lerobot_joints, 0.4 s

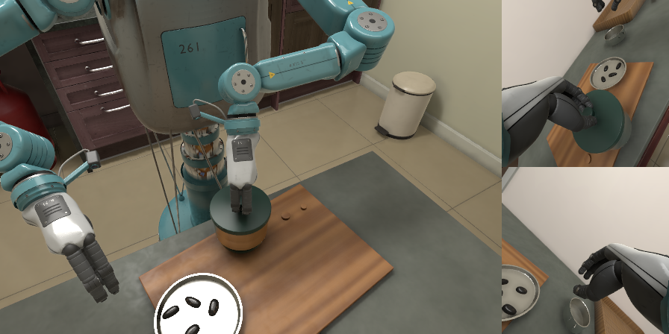R joints 29 76 -39 119 15 -31 63, 533 -335 195, 48 8 -87, 86 15 49, 23, tips 15 28 124, 23 66 125, 6 66 126. L joints 82 7 -95 103 37 -79 81, 442 -78 128, 0 0 -100, -94 34 0, 15, tips 15 -32 125, 23 -61 125, 6 -62 125. Torso joints 313. Base. Camera 818 -258 633, -62 34 -70, 47 88 0
{"right_j1.pos": 29.3, "right_j2.pos": 76.2, "right_j3.pos": -39.1, "right_j4.pos": 119.4, "right_j5.pos": 15.2, "right_j6.pos": -31.3, "right_j7.pos": 63.4, "right_grip.pos": 24, "right_thumb_x.pos": 14.7, "right_thumb_y.pos": 28.1, "right_thumb_z.pos": 124.4, "right_index_x.pos": 23.3, "right_index_y.pos": 65.9, "right_index_z.pos": 125.1, "right_middle_x.pos": 6.4, "right_middle_y.pos": 65.6, "right_middle_z.pos": 125.5, "left_j1.pos": 81.5, "left_j2.pos": 7.3, "left_j3.pos": -95.4, "left_j4.pos": 102.8, "left_j5.pos": 36.8, "left_j6.pos": -79.1, "left_j7.pos": 81.5, "left_grip.pos": 16, "left_thumb_x.pos": 15.1, "left_thumb_y.pos": -31.6, "left_thumb_z.pos": 124.9, "left_index_x.pos": 23.5, "left_index_y.pos": -61.2, "left_index_z.pos": 125.0, "left_middle_x.pos": 5.8, "left_middle_y.pos": -62.3, "left_middle_z.pos": 125.3, "t1.pos": 313.0, "forward.pos": 0.0, "left.pos": 0.0, "turn_left.pos": 0.0}

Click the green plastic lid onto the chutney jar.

{"right_j1.pos": 29.7, "right_j2.pos": 76.0, "right_j3.pos": -39.3, "right_j4.pos": 118.9, "right_j5.pos": 15.7, "right_j6.pos": -31.0, "right_j7.pos": 62.9, "right_grip.pos": 23, "right_thumb_x.pos": 14.9, "right_thumb_y.pos": 28.4, "right_thumb_z.pos": 124.4, "right_index_x.pos": 23.3, "right_index_y.pos": 66.0, "right_index_z.pos": 125.1, "right_middle_x.pos": 6.3, "right_middle_y.pos": 65.4, "right_middle_z.pos": 125.5, "left_j1.pos": 79.9, "left_j2.pos": 7.0, "left_j3.pos": -96.4, "left_j4.pos": 101.1, "left_j5.pos": 35.3, "left_j6.pos": -77.5, "left_j7.pos": 81.3, "left_grip.pos": 1, "left_thumb_x.pos": 17.8, "left_thumb_y.pos": -59.7, "left_thumb_z.pos": 113.9, "left_index_x.pos": 22.1, "left_index_y.pos": -51.6, "left_index_z.pos": 121.7, "left_middle_x.pos": 5.8, "left_middle_y.pos": -47.6, "left_middle_z.pos": 118.6, "t1.pos": 312.6, "forward.pos": 0.0, "left.pos": 0.0, "turn_left.pos": 0.0}
